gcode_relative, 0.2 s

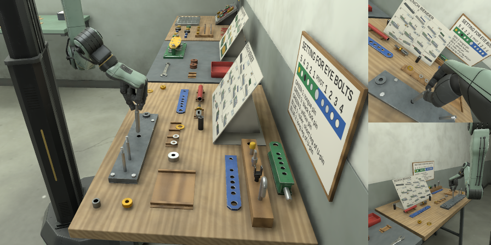R 267 -352 146, 1 -1 -100, 95 -33 1, 0, tips 20 44 149, 23 69 151, 8 53 77, -14 51 67. Base. Camera 210 -1308 626, 20 84 -50, 97 -24 -1

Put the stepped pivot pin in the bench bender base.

G91 G1 X-2.2 Y1.3 Z-5.6
M100 (thumb) 1.2 -1.1 -0.2
M100 (middle) 0.0 1.0 -0.9
M100 (ring) 0.0 1.0 0.1
